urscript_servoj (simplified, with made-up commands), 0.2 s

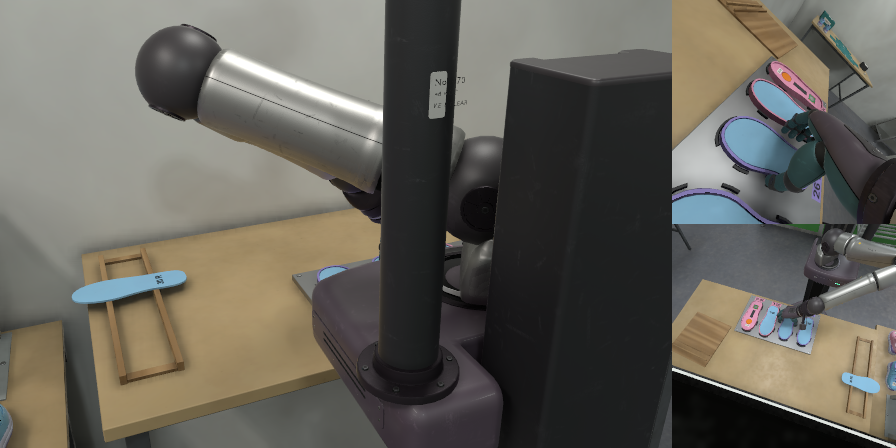R joints -56 71 -64 123 52 29 54, 403 -101 47, 0 0 -100, 1 -100 0, 71, tips 15 4 125, 21 90 125, 4 90 126, -13 91 122, -28 91 108. Torso joints 749. Base. Camera -456 381 555, 85 -34 -40, -38 -93 -1
servoj([-0.9738, 1.2379, -1.1138, 2.1484, 0.9067, 0.5033, 0.9399])
rq_move(67)
set_thumb([0.015, 0.004, 0.125])
set_index([0.021, 0.090, 0.125])
set_middle([0.004, 0.090, 0.126])
set_ring([-0.013, 0.091, 0.122])
set_little([-0.028, 0.091, 0.108])
set_torso([0.749])
set_base([0.000, 0.000, 0.0000])

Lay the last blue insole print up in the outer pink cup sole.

servoj([-1.0489, 1.2161, -1.1585, 2.1467, 0.8653, 0.5396, 0.9498])
rq_move(49)
set_thumb([0.015, 0.001, 0.125])
set_index([0.021, 0.092, 0.125])
set_middle([0.004, 0.093, 0.125])
set_ring([-0.013, 0.093, 0.122])
set_little([-0.028, 0.095, 0.107])
